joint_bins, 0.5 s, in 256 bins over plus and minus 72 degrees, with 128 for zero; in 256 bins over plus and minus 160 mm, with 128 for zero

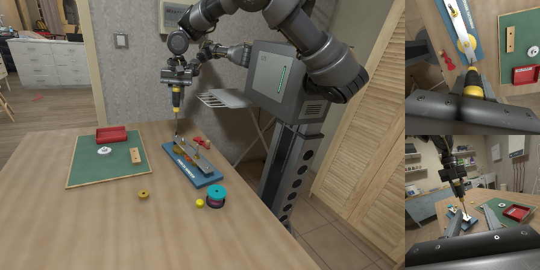R joints 93 77 -123 126 18 17 -108, 477 -236 216, 45 89 -4, 89 -45 0, 46. L joints 129 -9 -127 87 -48 41 -100, 515 -23 206, 0 0 -100, 95 -33 0, 29. Torso joints 707. Base. Camera 673 699 462, -32 -82 -47, -94 32 8

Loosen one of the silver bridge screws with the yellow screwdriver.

128 128 128 128 128 128 128 107 122 130 134 127 118 123 159 1 128 128 128 128
